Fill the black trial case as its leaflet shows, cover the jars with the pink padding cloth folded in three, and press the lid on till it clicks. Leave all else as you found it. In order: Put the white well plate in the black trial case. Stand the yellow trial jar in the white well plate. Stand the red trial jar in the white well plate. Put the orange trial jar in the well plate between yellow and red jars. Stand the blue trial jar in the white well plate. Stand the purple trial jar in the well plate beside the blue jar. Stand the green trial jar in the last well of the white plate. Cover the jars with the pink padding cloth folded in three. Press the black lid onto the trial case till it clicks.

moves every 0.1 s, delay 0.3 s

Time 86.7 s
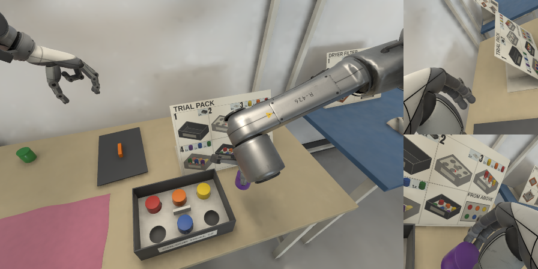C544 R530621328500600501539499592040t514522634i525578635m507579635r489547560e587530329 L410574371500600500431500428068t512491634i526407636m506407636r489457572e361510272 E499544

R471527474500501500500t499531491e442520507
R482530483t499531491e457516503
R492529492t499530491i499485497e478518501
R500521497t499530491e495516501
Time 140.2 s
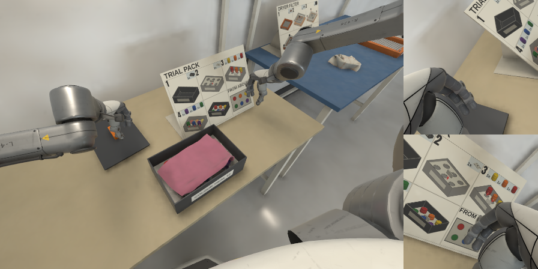C550 R554619397500600500468500595040t514523634i526579636m507578635r489544571e615516325 L435619354500600500499500400040t514478634i525422635m507421636r489457571e365560272 E480550

hold
hold
hold
hold
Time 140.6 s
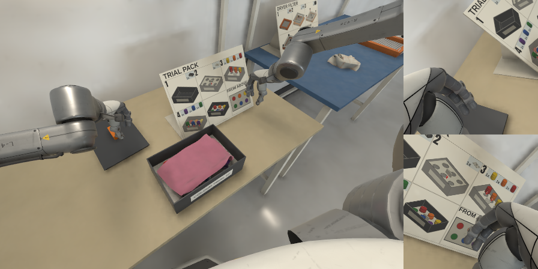C550 R553619397500600500468500595040t514523634i526579636m507578635r489544571e613516326 L434619355500600500499500400040t514478634i525422635m507421636r489457571e364560273 E480550

hold
L491507507500506500500t500498500i500501500m500501500
L480515515500513500500
L474520519500517500500
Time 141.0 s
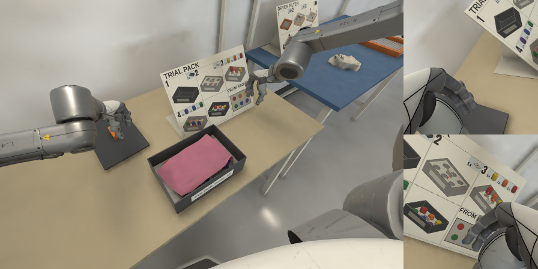C550 R553619397500600500468500595040t514523634i526579636m507578635r489544571e613516326 L434619355500600500499500400040t514478634i525422635m507421636r489457571e364560273 E480550

L475519519501519500500
L476519518501519499500
L477517518501519499500
L478517517500519500500
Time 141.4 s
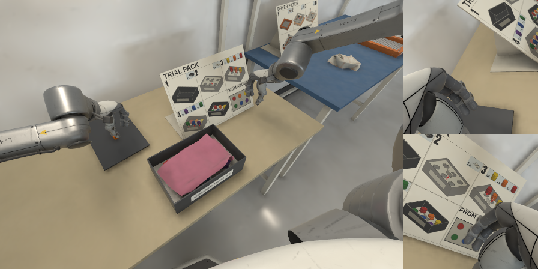C550 R553619397500600500468500595040t514523634i526579636m507578635r489544571e613516326 L426626362499600499477499403037t514476634i525423635m507422636r489457571e363560271 E480550

L478517517500519500500
L477516518501518500500
L477516519501518500500
L476517519501518500500
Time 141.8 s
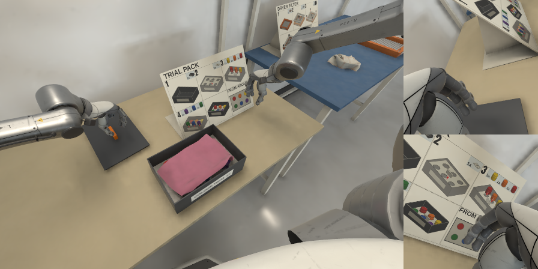C550 R553619397500600500468500595040t514523634i526579636m507578635r489544571e613516326 L417634370500600499452499413037t514476634i525423635m507422636r489457571e364556274 E480550

L477517519501519500500
L479517517500517500500
L482515514500514500500
L489509507500508500500
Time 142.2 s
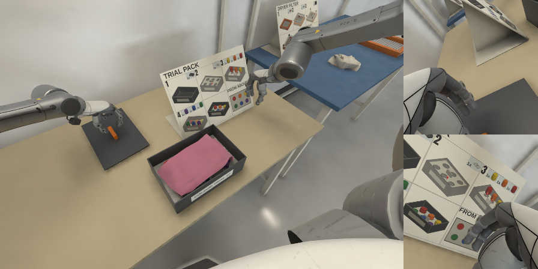C550 R553619397500600500468500595040t514523634i526579636m507578635r489544571e613516326 L407641378500600500431500428037t514476634i525423635m507422636r489457571e371559281 E480550

hold
L499499498
L500499498501500501500
hold
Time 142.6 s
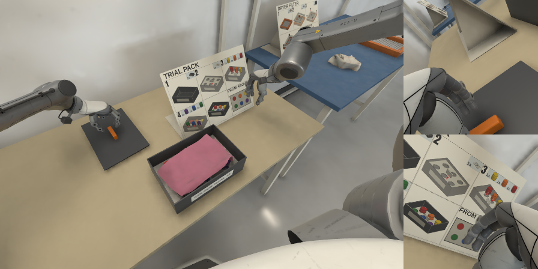C550 R553619397500600500468500595040t514523634i526579636m507578635r489544571e614516325 L403646382501600499422500437037t514476634i525423635m507422636r489457571e377566286 E480550

hold
hold
hold
L499498498
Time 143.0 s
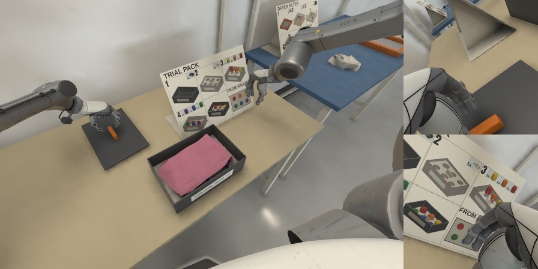C550 R553619397500600500468500595040t514523634i526579636m507578635r489544571e613516326 L403646382500600500422500437037t514476634i525423635m507422636r489457571e377566286 E480550

L498498497
hold
hold
hold
L500507499t501496500i500503500m500504500
